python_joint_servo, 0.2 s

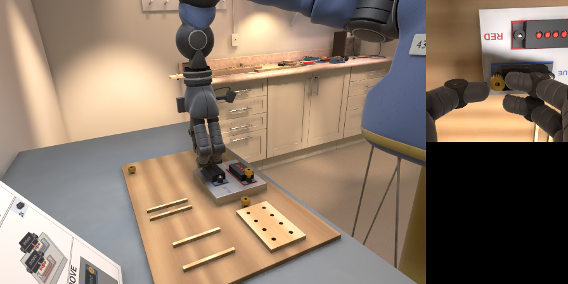R joints 117 44 -118 130 -71 9 84, 589 -215 58, 0 0 -100, 3 100 0, 16, tips 0 -20 159, 15 18 161, -15 18 160. Torso joints 609. Camera 749 333 319, -30 -89 -36, -94 34 -6
arm.servo_j([2.051, 0.769, -2.059, 2.269, -1.247, 0.161, 1.474])
arm.gripper.move(0.016)
arm.move_thumb(0.000, -0.020, 0.159)
arm.move_index(0.015, 0.018, 0.161)
arm.move_middle(-0.015, 0.018, 0.160)
torso.move(0.609)

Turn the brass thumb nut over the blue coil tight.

arm.servo_j([2.064, 0.757, -2.074, 2.269, -1.235, 0.170, 1.063])
torso.move(0.607)
